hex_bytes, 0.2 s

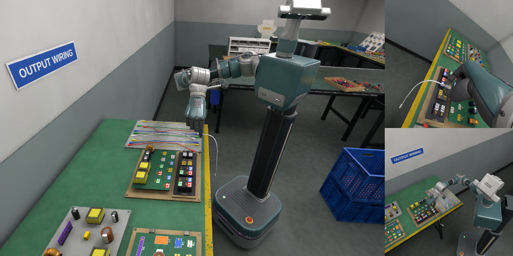R 54 448 662, 8 99 -8, -15 -6 -99, 0, tips 15 35 124, 16 56 125, 7 45 64, -10 43 57, -22 42 52. Base. Camera 1425, 3 54 84, 100 -5 0

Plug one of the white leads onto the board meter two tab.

59C8387D780888E820FFF80C81F7F280C7E07F58008008008008008008097F3808800800800
